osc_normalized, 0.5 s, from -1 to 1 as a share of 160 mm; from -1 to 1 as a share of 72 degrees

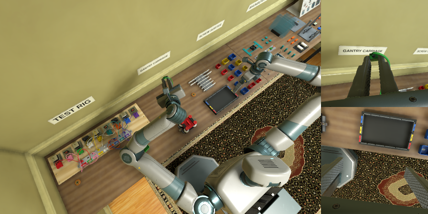R 438 -460 402, 0 0 -100, 0 -100 0, 128. L 666 23 618, 82 -42 -40, -23 -87 43, 16. Base. Camera 295 326 1353, 32 -23 -92, -58 -81 0

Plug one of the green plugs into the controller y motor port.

[0.000, 0.000, 0.000, 0.000, 0.000, 0.000, -1.00, -0.212, 0.750, -0.001, -0.060, -0.056, -0.016, 0.99, 0.000, 0.000, 0.000]
